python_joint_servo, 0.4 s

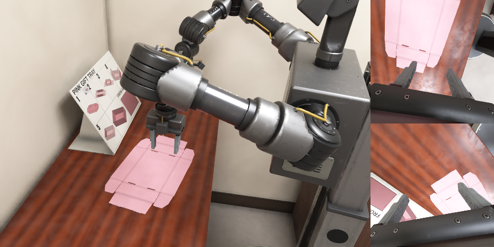R joints 116 28 -122 109 -64 9 103, 535 -228 184, 12 0 -99, -90 42 -11, 107. L joints 112 16 -110 114 -69 14 -81, 462 114 186, 0 0 -100, -100 -4 0, 65. Torso joints 729. Base. Camera 166 918 830, 23 -81 -54, -95 -31 6
right.servo_j([2.026, 0.493, -2.131, 1.894, -1.111, 0.155, 1.792])
right.gripper.move(0.107)
left.servo_j([1.956, 0.278, -1.928, 1.991, -1.200, 0.236, -1.411])
left.gripper.move(0.065)
torso.move(0.729)
base.move(0.000, 0.000, 0.000)

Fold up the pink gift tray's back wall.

right.servo_j([1.955, 0.290, -2.139, 1.903, -1.035, 0.011, 1.365])
right.gripper.move(0.101)
left.servo_j([1.903, 0.286, -1.968, 1.811, -1.208, 0.223, -0.677])
left.gripper.move(0.047)
torso.move(0.730)
